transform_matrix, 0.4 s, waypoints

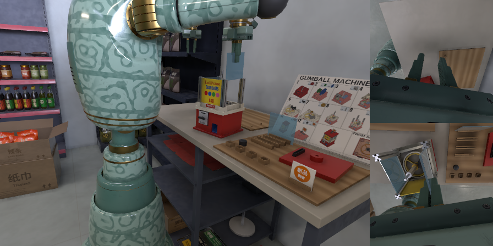R 430 -173 1144, 5 1 -100, 26 -97 0, 2. L 507 340 1187, 0 0 -100, 95 -30 0, 30. Base. Camera -174 -877 1143, 45 84 -29, 88 -47 3
right matrix: 0.964 0.262 0.048 0.430 0.261 -0.965 0.013 -0.173 0.049 -0.001 -0.999 1.144; gripper: 0.002
left matrix: 0.297 0.955 -0.002 0.507 0.955 -0.297 0.001 0.340 0.001 -0.002 -1.000 1.187; gripper: 0.030
base: 0.000 0.000 0.000

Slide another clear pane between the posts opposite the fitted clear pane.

right matrix: 0.965 0.263 0.008 0.433 0.263 -0.965 0.006 -0.171 0.009 -0.004 -1.000 1.135; gripper: 0.000
left matrix: 0.299 0.954 -0.002 0.507 0.954 -0.299 0.001 0.339 0.000 -0.002 -1.000 1.187
